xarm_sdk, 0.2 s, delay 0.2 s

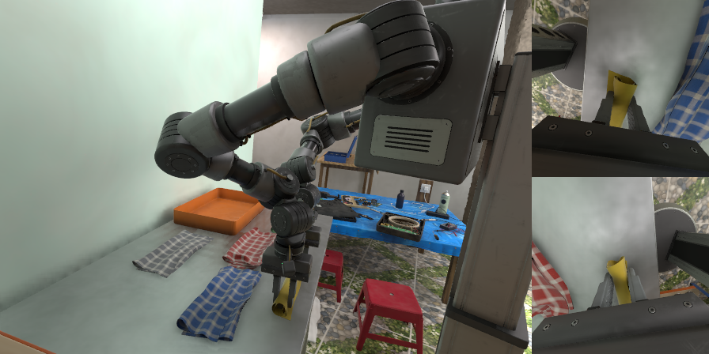R 323 8 20, 0 0 -100, -93 -38 0, 24. L 253 180 20, 0 -1 -100, 93 38 0, 24. Base. Camera -73 700 452, 61 -77 -21, -77 -63 8
right.set_servo_cartesian([322.9, 7.6, 20.3, -179.9, -0.1, -67.8])
right.set_gripper_position(188)
left.set_servo_cartesian([252.6, 180.2, 19.7, -179.9, 0.4, 112.2])
left.set_gripper_position(186)
base.move(0.0, 0.0, 0.0)

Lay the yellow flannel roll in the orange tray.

right.set_servo_cartesian([322.6, 7.7, 33.3, -179.9, -0.1, -67.8])
right.set_gripper_position(166)
left.set_servo_cartesian([253.8, 180.4, 32.6, -179.9, 0.4, 112.1])
left.set_gripper_position(168)
